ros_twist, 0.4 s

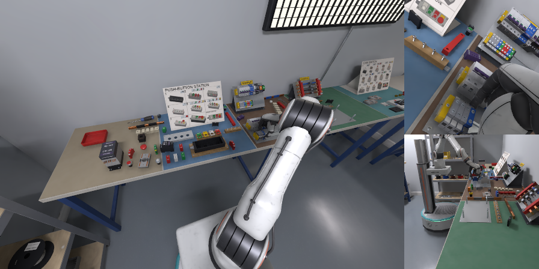R 553 -497 895, 0 2 -100, 100 -6 0, 30, tips 21 31 176, 21 101 178, 9 64 89, -14 61 79, -31 59 72. Base. Head -19 45. Camera 19 127 1587, 67 -23 -71, -32 -95 0

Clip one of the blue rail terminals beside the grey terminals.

twist: {linear: {x: 0.000, y: 0.001, z: -0.003}, angular: {x: 0.00, y: 0.00, z: 0.00}}
gripper: {position: 0.031}
thumb: {thumb_x: -0.014, thumb_y: -0.131, thumb_z: 0.046}
index: {index_x: -0.019, index_y: 0.126, index_z: 0.048}
middle: {middle_x: 0.000, middle_y: 0.000, middle_z: 0.000}
ring: {ring_x: 0.000, ring_y: 0.000, ring_z: 0.000}
little: {little_x: 0.000, little_y: 0.000, little_z: 0.000}
cmd_vel: {linear: {x: 0.000, y: 0.000}, angular: {z: 0.000}}
head: {pan: 0.00, tilt: 0.00}
